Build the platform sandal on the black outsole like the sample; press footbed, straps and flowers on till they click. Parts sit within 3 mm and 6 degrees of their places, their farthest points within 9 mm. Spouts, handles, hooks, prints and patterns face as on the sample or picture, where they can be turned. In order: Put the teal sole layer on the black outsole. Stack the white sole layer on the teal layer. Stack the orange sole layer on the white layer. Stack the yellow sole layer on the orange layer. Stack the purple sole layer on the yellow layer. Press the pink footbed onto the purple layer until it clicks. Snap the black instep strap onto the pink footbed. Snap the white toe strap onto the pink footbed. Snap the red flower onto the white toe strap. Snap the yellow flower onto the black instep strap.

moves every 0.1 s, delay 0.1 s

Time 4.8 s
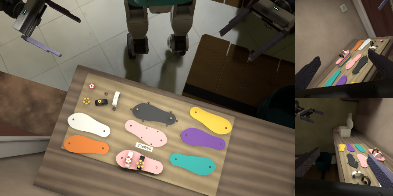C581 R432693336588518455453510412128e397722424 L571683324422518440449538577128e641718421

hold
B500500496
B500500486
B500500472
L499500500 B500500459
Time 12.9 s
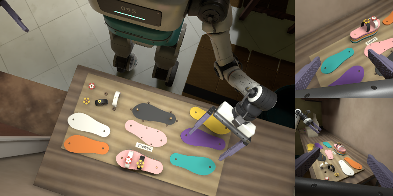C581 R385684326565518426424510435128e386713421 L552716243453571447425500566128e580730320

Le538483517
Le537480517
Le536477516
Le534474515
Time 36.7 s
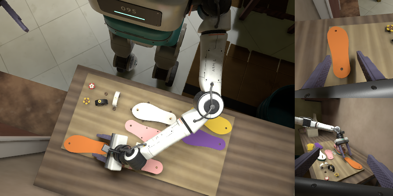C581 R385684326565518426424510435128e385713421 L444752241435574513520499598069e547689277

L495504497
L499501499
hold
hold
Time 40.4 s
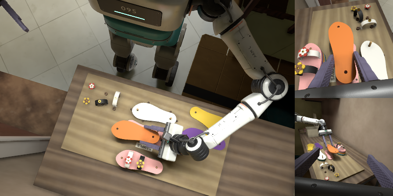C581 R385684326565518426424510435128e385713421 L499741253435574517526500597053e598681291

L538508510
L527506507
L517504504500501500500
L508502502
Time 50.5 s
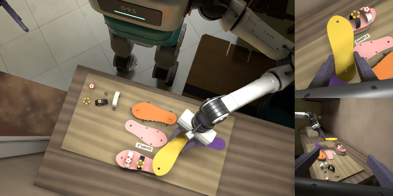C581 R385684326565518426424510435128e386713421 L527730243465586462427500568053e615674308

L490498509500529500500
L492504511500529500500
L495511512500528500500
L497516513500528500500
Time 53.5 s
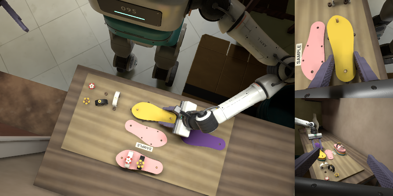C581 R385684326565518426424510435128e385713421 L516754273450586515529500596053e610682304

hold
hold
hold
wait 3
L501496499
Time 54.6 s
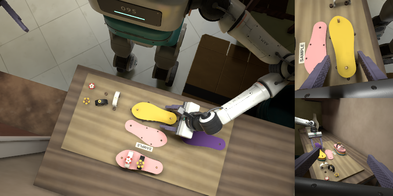C581 R385684326565518426424510435128e385713421 L518751271449585515529501596074e612681305

L534495476502501506500
L538503473502501507500
L539509472502500507500
L535512475502500506500
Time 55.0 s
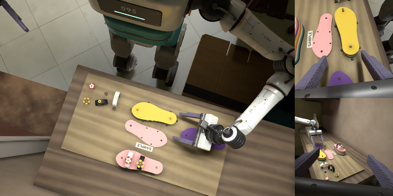C581 R385684326565518426424510435128e385713421 L534750260442579518530500596092e614679309

L529511479501500504500
L521509486501500503500e495503494
L513506491
L506503495
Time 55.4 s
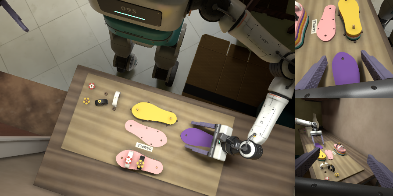C581 R385684326565518426424510435128e385713421 L545754252436574520530500596092e613682307

L502501499500500500500
hold
hold
L500506500
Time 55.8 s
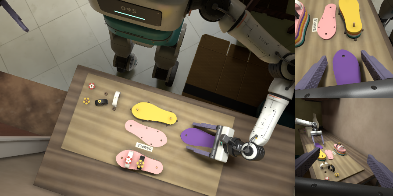C581 R385684326565518426424510435128e385713421 L546754252436574520530500595092e612682306

L500512500
L500514500
L500513500500500500460
L500510500500500500460
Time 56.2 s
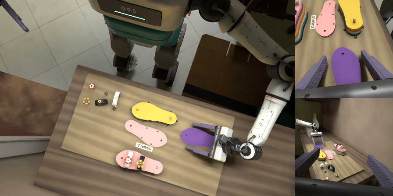C581 R385684326565518426424510435128e385713421 L546759251436574520530500595092e611684306

L500506500500500499460
hold
L500500500499500500460
L500500500500500500490
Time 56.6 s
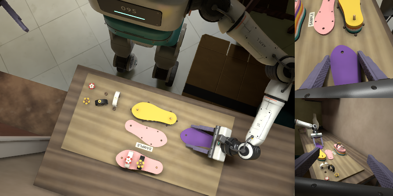C581 R385684326565518426424510435128e385713421 L546761252437575520530500595075e610685305

L500500500500500500490
L500500499500500500490
hold
hold
hold
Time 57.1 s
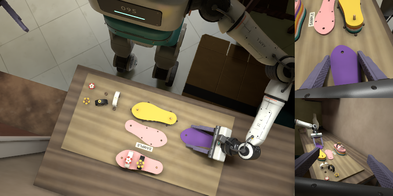C581 R385684326565518426424510435128e385713421 L546761251436575520530500596074e610685305

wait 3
L498496501
L496491501
L489485502
L481479504
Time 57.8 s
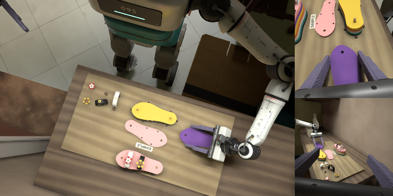C581 R385684326565518426424510435128e385713421 L545759252436575520530500596074e611684306

L472475505
L463474506
L456477508
L453482508500500501500
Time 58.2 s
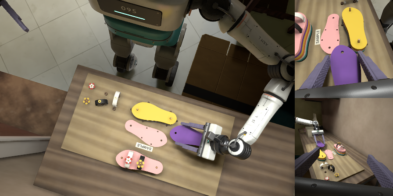C581 R386684326565518426424510435128e385713421 L533749254437575520530500596074e611682305

L451489509
L450496509
L455500508e483505484
L463502507
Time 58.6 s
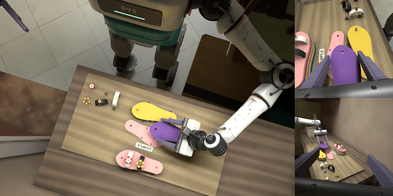C581 R385684326565518426424510435128e385713421 L509744258436574520530500595074e605684299

L474502505
L484502503
L492501501
hold
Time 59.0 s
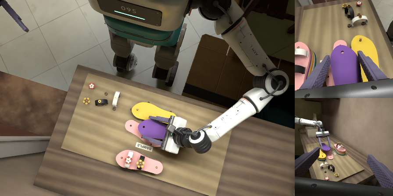C581 R385684326565518426424510435128e386713421 L499745260436574520530500596074e600686295

hold
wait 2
L498500507
L495501517
L491501528500499499500
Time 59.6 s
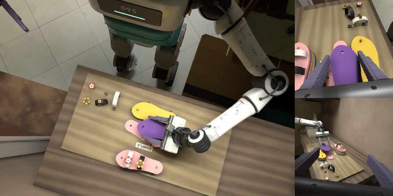C581 R385684326565518426424510435128e386713421 L499745260436574520529500596074e600686295

L488501536
L487503535
L490506529
L494509517
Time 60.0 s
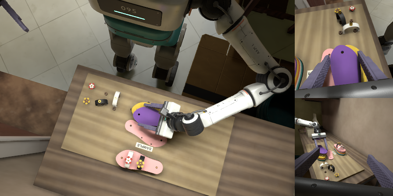C581 R385684326565518426424510435128e386713421 L494746275436575519528500596074e602686297

L498512506
L500512501
L501511500
L500507500500499500500
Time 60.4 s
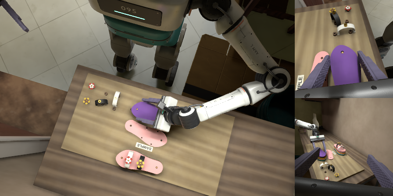C581 R385684326565518426424510435128e386713421 L492750279436575519529500596074e602688298

hold
hold
hold
L500500500500500500514
hold
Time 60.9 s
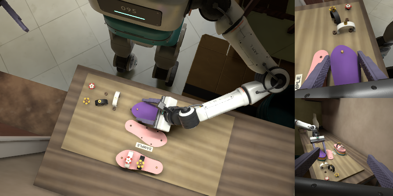C581 R385684326565518426424510435128e386713421 L492752279436575519528500596074e602689298

hold
hold
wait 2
L500497499
L500493499500498499504
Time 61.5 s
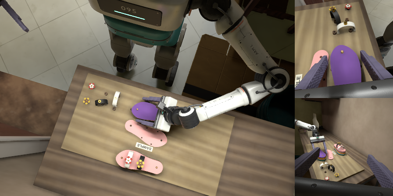C581 R385684326565518426424510435128e386713421 L492752279436575519528500596088e602689298

L501490497500494498500
L502489494499489497500
L502490491499482496500
L503491488500477495500
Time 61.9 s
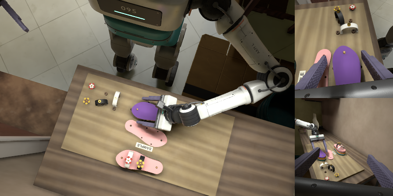C581 R385684326565518426424510435128e386713421 L493748278437577513519500598092e604686298

L504493486500474494500
L505495486500472494500
L505496486501471494500
L505496486502471494500e489501489
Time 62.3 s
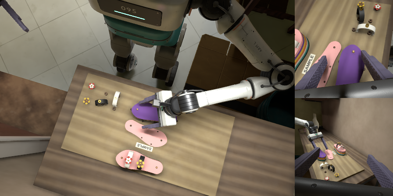C581 R385684326565518426424510435128e386713421 L494745272443582489481500598092e605684299

L506497486503471495500
L507499487503471496500
L507501488503471497500
L506502488502470497500
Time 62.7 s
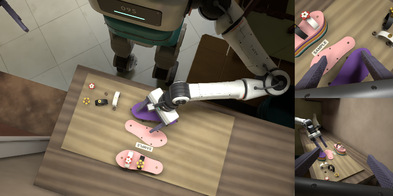C581 R385684326565518426424510435128e385713421 L497744267457586473446500584092e600686294

L507504488502470498500
L507505488502471499500
L507506489501471499500
L507506489501471499500
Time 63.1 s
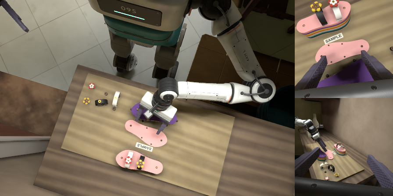C581 R385684326565518426424510435128e385713421 L500745262475588460415500553092e590691289

L507506489500471500500
L507506490499471500500e474511493
L507506491498471500500e474502490
L507506490498471499500e474491486
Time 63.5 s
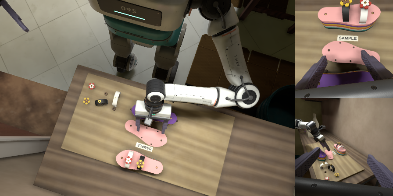C581 R386684326565518426424510435128e385713421 L503748256497589454400500505092e579697286

L507506490497471499500e474486485
L507506491496471499500e473484486
L507505491496471499500e472482487
L507505492496471498500e471481488
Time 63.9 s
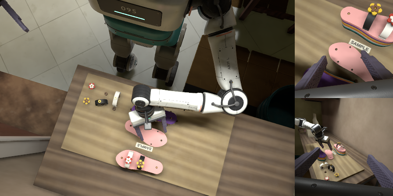C581 R385684326565518426424510435128e385713421 L506750253517587453406500467092e568692280

L508506493496471497500e470482490
L507505493497472497500e469481492
L506504494497475497500e473485495
L505504495497479497500e477488497
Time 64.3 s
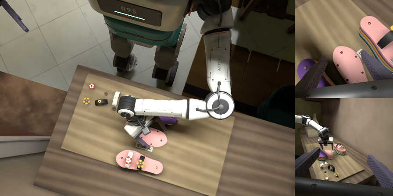C581 R385684326565518426424510435128e385713421 L509753249542582462433501426092e555683275

L503503497498485498500e485494499
L502501498499491499500
hold
L500501500500499500500
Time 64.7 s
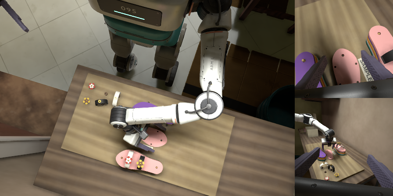C581 R385684326565518426424510435128e385713421 L511754247553580471453500412092e547681275

hold
hold
L500505500
L501511500
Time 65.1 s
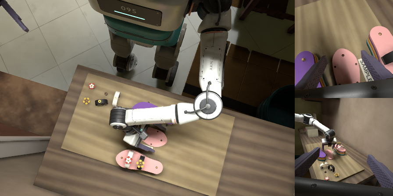C581 R385684326565518426424510435128e385713421 L511754247554580472454500411092e547681275

L500514499
L500514499500501500460
L500510500500501500460
L500505501500500500460
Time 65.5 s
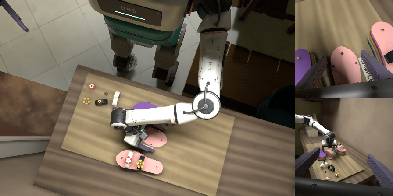C581 R385684326565518426424510435128e386713421 L511760247554580472453500412092e546684275

L499502500
L500501500500500500460
L500501500500500501490
L500501500500500500490
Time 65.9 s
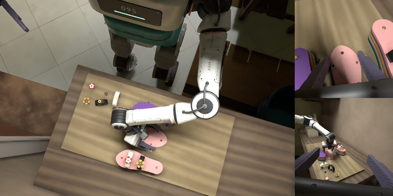C581 R385684326565518426424510435128e386713421 L511761247554579472453500412074e546684276

L500501500500500500490
hold
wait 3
L500497500
L500492500
